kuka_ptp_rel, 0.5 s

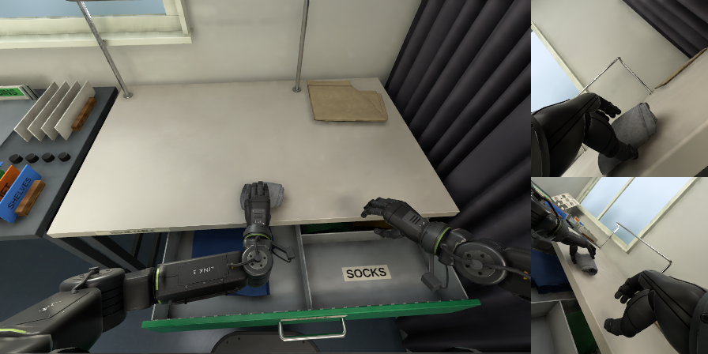R joints 20 90 -67 127 -84 -14 146, 385 -251 875, 37 30 -88, 69 55 47, 34, tips 13 16 104, 17 63 106, 3 63 105, -10 63 102, -23 64 92. L joints 27 21 -82 99 -55 -76 96, 480 3 815, 72 -1 -69, -69 1 -72, 61, tips 13 -8 106, 17 -81 107, 4 -83 105, -11 -83 102, -24 -82 89. Torso joints 730. Base. Head 0 53. Camera 126 -2 1393, 60 0 -80, 0 -100 0

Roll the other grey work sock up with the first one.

R: GRIP(34.3)
L: PTP_REL {A1 1.01, A2 1.19, A3 3.56, A4 5.48, A5 12.03, A6 0.89, A7 -8.57}
L: GRIP(80.6)
L: SET_thumb({thumb_x 0.3, thumb_y 10.7, thumb_z -4.1})
